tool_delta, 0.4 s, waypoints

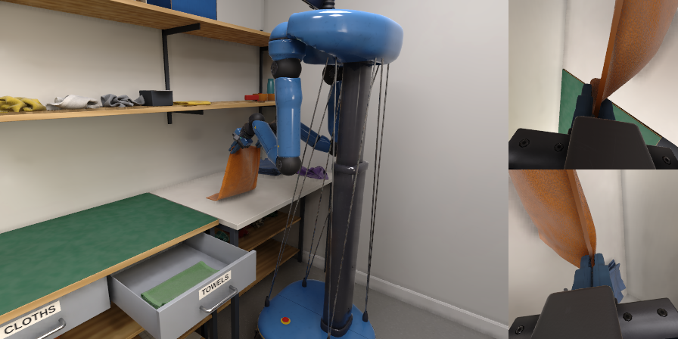R 28 303 1707, -54 72 44, -57 -69 45, 6. L -109 302 1539, -55 72 43, 56 70 -45, 7. Base. Camera 1383, 0 25 97, 100 -1 0

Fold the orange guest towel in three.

R500442500514500500501 L499558500485500500493 B500500500
